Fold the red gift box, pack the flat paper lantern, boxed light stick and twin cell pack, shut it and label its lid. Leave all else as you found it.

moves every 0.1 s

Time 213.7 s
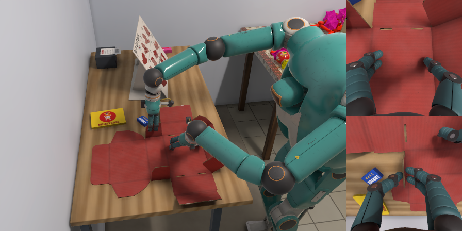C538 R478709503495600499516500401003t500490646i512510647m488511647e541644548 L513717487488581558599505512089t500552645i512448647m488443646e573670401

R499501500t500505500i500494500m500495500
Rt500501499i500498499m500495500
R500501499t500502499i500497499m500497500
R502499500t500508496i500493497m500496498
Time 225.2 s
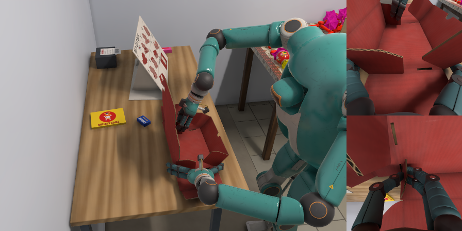C538 R506712507459591494515500401000t500493646i512509648m488506646e548651582 L519716458487543589599506512126t500601626i512398629m488399630e598684385

Lt500505495i500497498
Lt500504496i500500499
Li500502501
hold
L499501501499499500500t500505496
L500504501497499502500t500505495
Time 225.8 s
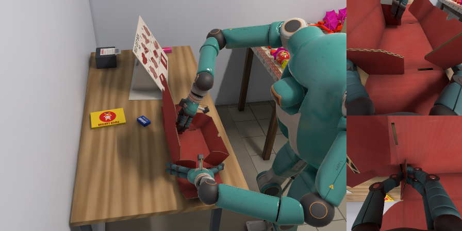C538 R506712507459591494515500401000t500493646i512509648m488506646e548651582 L519716458486543589599506512126t500602626i512399629m488397629e598684385

L502506501496499503500i500499499
L503505501496498503500
L504503501496498502500
L506502501498498501500
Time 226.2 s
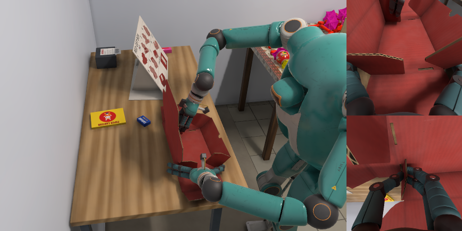C538 R506712507459591494515500401000t500493646i512509648m488507647e548651582 L520718459483548586598511513126t500602626i512399629m488397629e601684383

L508501503499498500500i500498499
L507500505501497498500
L504499505502497497500
L501498505503498496500
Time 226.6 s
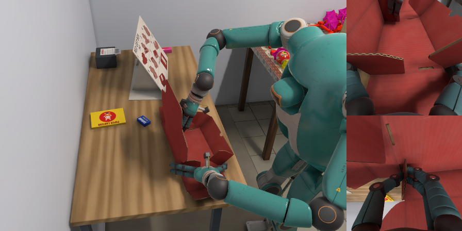C538 R506712507459591494515500401000t500493646i512509648m488507647e548651582 L523718460480547586598510518126t500601626i512395627m488397629e604685381

L499497505504498496500t500505494i500502501
Li500502501
L498498502i500502501
hold
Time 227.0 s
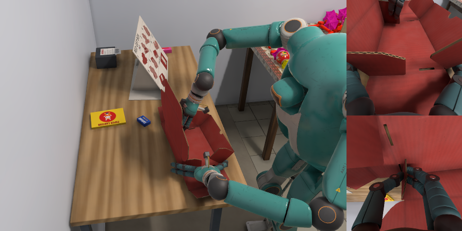C538 R506712507459591494515500401000t500493646i512509648m488507647e548651582 L523717461481545587598506519126t500602625i512399629m488397629e604686382

L498499501i500499499
hold
L499502497500499500500i500498498
L500503493500499501500
Rt500513494m500496498 L502503489500499502500t500505495i500497498
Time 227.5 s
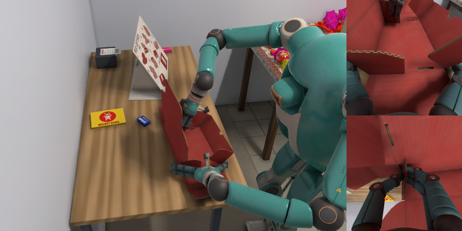C538 R506712507459591494515500401000t500493646i512509648m488507647e548651582 L523718460480545587598507519126t500601626i512400630m488397629e605686382

L504502487i500498498
L507499488498498501500t500505495i500499499
L509497490496496502500t500502498
L510496492496495503500t500501499i500499499
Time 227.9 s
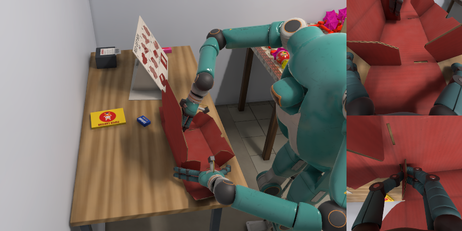C538 R506712507459591494515500401000t500493646i512509648m488507646e548651582 L526718455476547585597510522126t500601626i512399629m488397629e610685378

L510496492497496503500
L510496492497496503500
L510496493497496503500
L506498495
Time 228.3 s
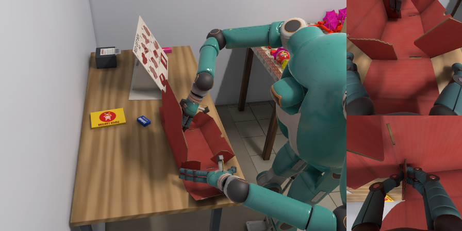C538 R506712507459591494515500401000t500493646i512509648m488507646e548651582 L531716451468550581595516528126t500602625i512399629m488397629e617682372

L502499498
L500500500
L500500500499500500500
hold
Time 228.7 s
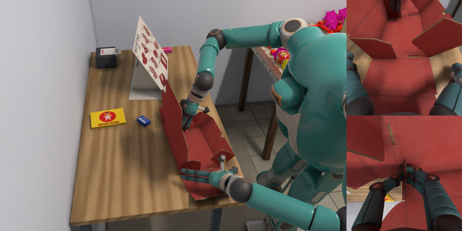C538 R506712507459591494515500401000t500493646i512509648m488507646e548651582 L531716451467550580594517528126t500602625i512399629m488397629e618682372

hold
L496502502
L493504505
L491505508
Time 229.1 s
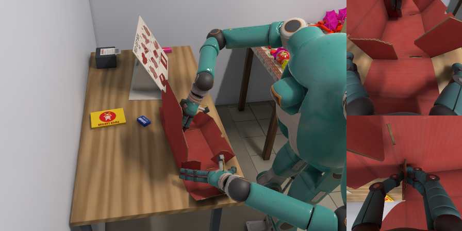C538 R506712507459591494515500401000t500493645i512509648m488507646e548651582 L530716452467550580595517528126t500602625i512399629m488397629e616682373

L489504509
L491503510
L495503511
R501504498 L497502510
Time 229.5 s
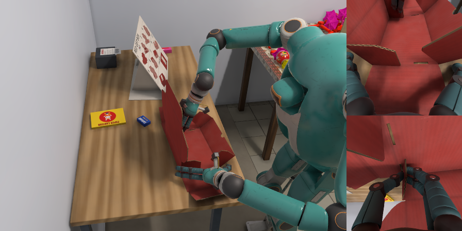C538 R506712507459591494515500401000t500493646i512509648m488507646e548651582 L526718456467550580595517528126t500602625i512399629m488397629e612684376

R501504497 L497501508
R502504496 L497501507
L498501507e496499501
hold
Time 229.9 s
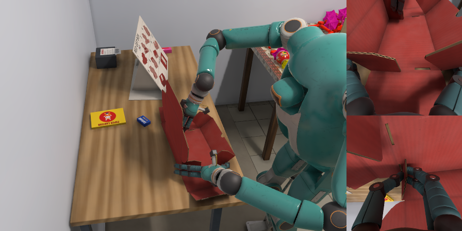C538 R506712506459591494515500401000t500493646i512509648m488507646e548651582 L525718459468551580595516528126t500602625i512399629m488397629e610684377

R501504498
Li500498499
L499500503
Lm500505503
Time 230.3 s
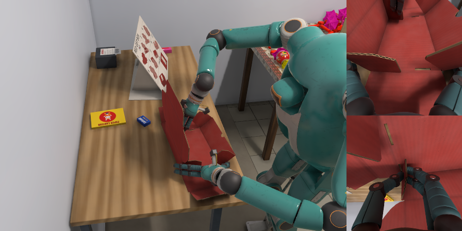C538 R506712506459591494515500401000t500493646i512509648m488507646e548651582 L526718460468551580595516528126t500602625i512395626m488398629e610684377

L499499503501500500500i500503502m500514508
L499498503503500499500
L498496503503500498500m500510505
L498496502503500498500m500510507
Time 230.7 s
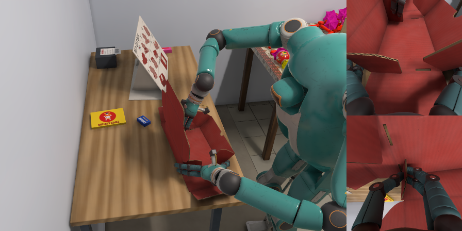C538 R506712506459591494515500401000t500493646i512509648m488507646e548651582 L525717460469548582595513528126t500602625i512399629m488411637e610684377

L498495503503501497500t500497503i500502502m500503502
L498495503504501496500t500490507i500506505m500507503
L497495503504501496500t500483512i500512509m500513506
L497495503504501496500t500481512i500513509m500514506
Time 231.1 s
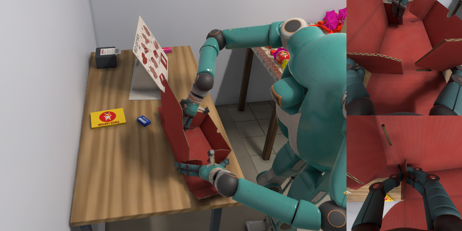C538 R506712506459591494515500401000t500493646i512509648m488506646e548651582 L525715460472546585596507528126t500597630i512404633m488416640e609685378

L497495503504501496500t500482511i500512508m500515507
L497496504504500496500m500514506
L498498504502500497500t500486508i500508504m500514506
Rt500513494m500498499 L498500504t500486508m500514506
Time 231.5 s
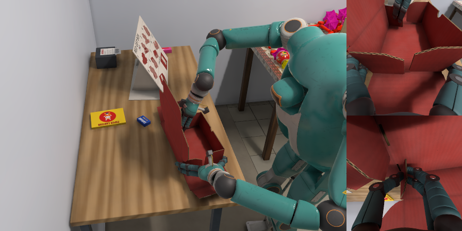C538 R506712506459591494515500401000t500493646i512509648m488506646e548651582 L525714460474543586596503528126t500592633i512410637m488420642e608685379

L498501503t500483510i500510504m500517507
L499502503m500518507
L499502503t500483509m500518507
Lt500483508m500519507
hold
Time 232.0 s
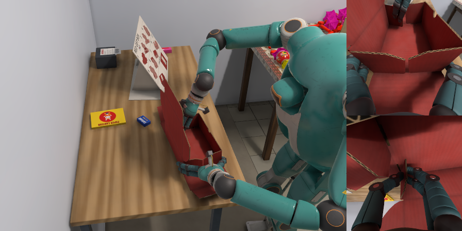C538 R506712506459591494515500401000t500493646i512509648m488506646e548651582 L525715460474544586596504527126t500590635i512415639m488422643e608685379

hold
R503505495500501499500 L495502500501503498500
R504505493500504499500 L492502496501505498500t500484508i500504502m500520507
R504505491500505498500 L489502493501507498500
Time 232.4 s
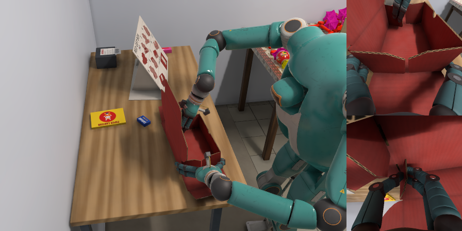C538 R506712505458591496510500400000t500492646i512509648m488506646e548651580 L523715459478543587597504523126t500590635i512415638m488422643e606685380

R505505490500506498500 L488501491501507497500
R505505490500506499500 L489501491500507497500i500503502m500521508
R504505491500504499500 L491501493500506498500
R503505494500502498500 L494502496
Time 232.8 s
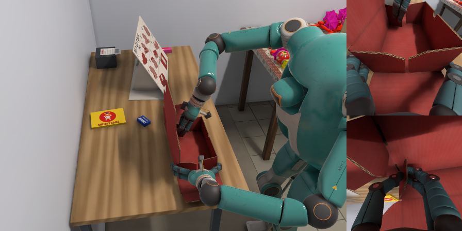C538 R507712503458591500501500400000t500492646i512510648m488506646e546653576 L519715455486544589599505514126t500590635i512415639m488421643e600683383

hold
Lt500484508i500502501m500523507
L499501501501501497500
hold
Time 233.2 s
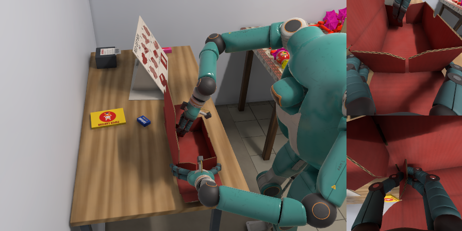C538 R507712503458591500500500400000t500492646i512509648m488506646e546653575 L519715455486543589599504513126t500590635i512415639m488422643e599683383

hold
Rt500510496i500484492m500499500
R503504497t500503499i500494498
Rt500499500i500501500m500501500
R503503498t500498500i500502500m500502500
R503499501500497498500t500497500i500503500m500504500 Li500501500m500524507
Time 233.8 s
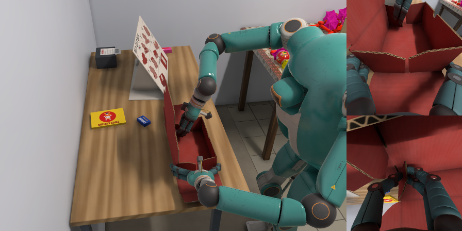C538 R508713502460591499501500400003t500489646i512512648m488507646e546653575 L519715455487543589599504513126t500590635i512415639m488422643e599683383

R502492505500496499500t500497499i500504499m500505500 L500502501500500498500
R502486509500495499500t500489499i500510498m500513500e501486512
R503482511500494498500t500482500i500516499m500520501
R503480512499494497500t500477500i500521499m500522501
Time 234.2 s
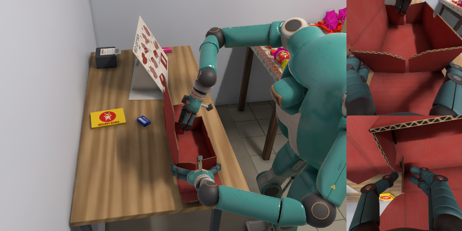C538 R509706506462592496510499400031t500475646i512524647m488523647e547648580 L519715455487543589599503513126t500590635i512415638m488422643e598683383

R504480513498496496500t500482500i500518500m500519501
R503479516495501495500m500512500
R502478518491506493500i500505500 Lt500485508i500499500m500525508
R502478519489511490500
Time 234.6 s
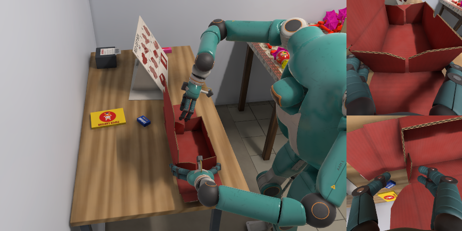C538 R511696513469594488505489401059t500461646i512538647m488537647e550643590 L519715455487543589599503513126t500590635i512414638m488422643e598683383

R502479519488512490500
R501487512492508494500 Lt500484508i500502501m500527508
R500496504497503497500 Lt500485507i500513506m500525508
hold
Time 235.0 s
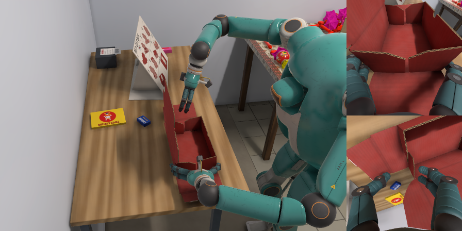C538 R512691517476595481494479402060t500461646i512538647m488538647e554640597 L519715455486543589599504513126t500590635i512417640m488422644e598683383

hold
hold
Rt500495501i500505501m500505501
Rt500483503i500516502m500516502
Rt500471501i500528501m500528501 Lt500486507i500509504m500523507
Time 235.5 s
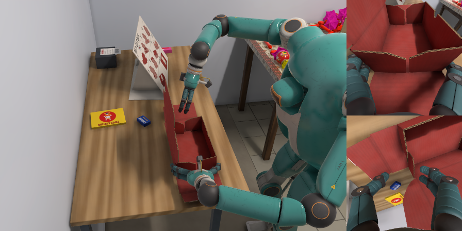C538 R512691517476595481494479402072t500454647i512544648m488544648e554640597 L518715455486543589599504514126t500591634i512418640m488423644e599683383

Rt500472499i500528499m500528499
Rt500484498i500517498m500517498 Li500510504m500522507
Rt500491498i500510498m500510498
Rt500494498 Lt500486507i500510505
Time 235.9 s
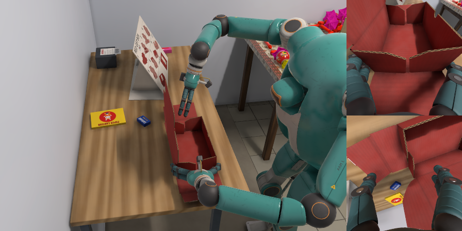C538 R512691517476595481494480402126t500428647i512571647m488571647e554640596 L518715455486543589599504514126t500591634i512420640m488423644e599683383

Rt500496499
R500501501500501500500t500504500i500496500m500496500
R500502505499503499500t500513500i500488500m500488500 Lt500487507i500512505m500520506
R500503511498507497500
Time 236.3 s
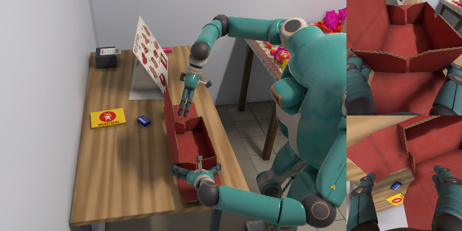C538 R512692517476595481492479403120t500431646i512568647m488568647e554640597 L518715455486543589599504514126t500592634i512420641m488424644e599683383

R499504517497511495500t500510499i500490499m500490499
R499505521496515493500t500507499i500490499m500490499
R500506523496516493500t500506500i500489500m500489500 Lt500487507i500512505m500518506
R500506523496516493500t500505500i500488500m500488500
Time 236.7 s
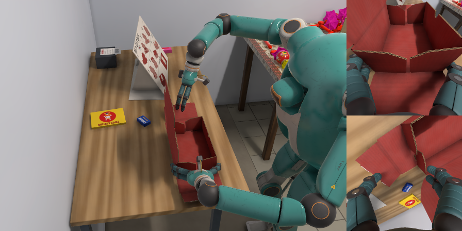C538 R512694526481596481471476408095t500442645i512554646m488554646e558641603 L518715455486543589599504514126t500592633i512420641m488424645e599683383

R499506523495516493500t500506500i500488497m500488497
R499506522495516493500t500508500i500488493m500488493
R499505522496516493500t500509500i500487486m500487486 Li500513505m500517505
R499505522496516492500t500509498i500488487m500488487
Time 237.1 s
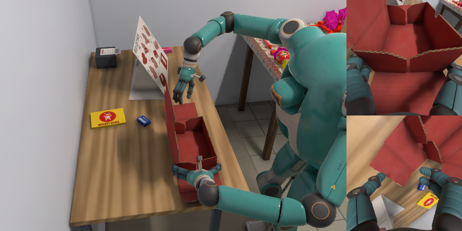C538 R511696536486597478447474420070t500450646i512537639m488537639e563641608 L518715455486543589599504514126t500593633i512421641m488424645e599683383

R499506521496516492500t500509494i500490491m500490491
R498505521496516493500t500509491i500497497m500497497e510495510
R498505521495516493500t500511487i500497499m500497499 Lm500515505
R498505521495516493500t500511489i500498500
